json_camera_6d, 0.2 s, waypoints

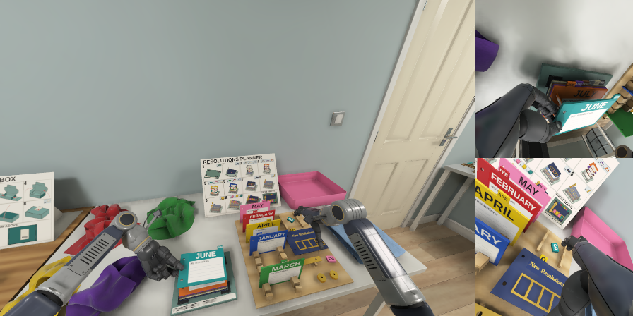R 285 301 649, 0 91 41, -21 -40 89, 96, tips 15 -36 106, 21 130 107, 4 130 108, -12 131 105, -30 123 86. L -184 358 512, 92 21 -33, 4 -89 -45, 0, tips 15 -40 124, 24 -54 125, 6 -53 126, -10 -43 56, -22 -41 51. Base. Head -12 24. Camera 616, 0 -91 -41
{"right": {"position": [0.285, 0.301, 0.649], "rotation": [-0.978, 0.083, -0.191, -0.208, -0.400, 0.893], "gripper": 0.096, "thumb": [0.015, -0.036, 0.106], "index": [0.021, 0.130, 0.107], "middle": [0.004, 0.130, 0.108], "ring": [-0.012, 0.131, 0.105], "little": [-0.030, 0.123, 0.086]}, "left": {"position": [-0.184, 0.358, 0.512], "rotation": [0.392, -0.397, 0.830, 0.042, -0.893, -0.448], "gripper": 0.000, "thumb": [0.015, -0.040, 0.124], "index": [0.024, -0.054, 0.125], "middle": [0.006, -0.053, 0.126], "ring": [-0.010, -0.043, 0.056], "little": [-0.022, -0.041, 0.051]}, "base": [0.000, 0.000, 0.000], "head": [-0.210, 0.420]}

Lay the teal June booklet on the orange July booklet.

{"right": {"position": [0.285, 0.301, 0.649], "rotation": [-0.978, 0.082, -0.191, -0.208, -0.400, 0.893], "gripper": 0.096, "thumb": [0.015, -0.037, 0.106], "index": [0.021, 0.130, 0.107], "middle": [0.004, 0.130, 0.108], "ring": [-0.012, 0.131, 0.105], "little": [-0.030, 0.125, 0.083]}, "left": {"position": [-0.183, 0.361, 0.513], "rotation": [0.392, -0.398, 0.830, 0.043, -0.893, -0.448], "gripper": 0.000, "thumb": [0.016, -0.057, 0.117], "index": [0.022, -0.046, 0.122], "middle": [0.005, -0.044, 0.121], "ring": [-0.010, -0.043, 0.056], "little": [-0.021, -0.040, 0.052]}, "base": [0.000, 0.000, 0.000], "head": [-0.210, 0.418]}
